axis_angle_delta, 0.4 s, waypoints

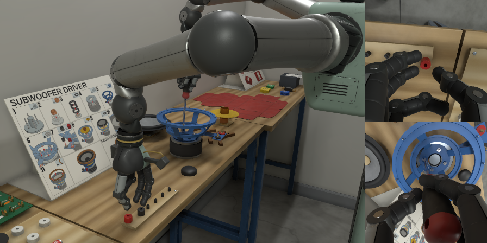R 550 -24 1097, 0 11 -99, -94 35 3, 25, tips 0 -13 145, 23 0 141, 0 30 150, -23 3 140. L 431 465 922, -1 0 -100, 1 100 0, 18, tips 0 18 145, 23 -15 147, 0 -17 146, -23 20 108. Base. Camera -15 1076 1380, 43 -84 -32, -88 -47 3

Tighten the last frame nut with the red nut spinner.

right position: -0.3 0.0 -0.3; rotation: 0.00 0.01 -1.00 50.6; gripper: 1.0; thumb: 0.0 0.2 -0.1; index: 0.0 0.2 0.1; middle: 0.0 -0.6 -0.1; ring: 0.0 -0.1 0.1
left position: 0.0 0.0 0.0; gripper: 1.8; thumb: 0.0 0.0 0.0; index: 0.0 0.0 0.0; middle: 0.0 0.0 0.0; ring: 0.0 0.0 0.0
base: 0.0 0.0 0.0
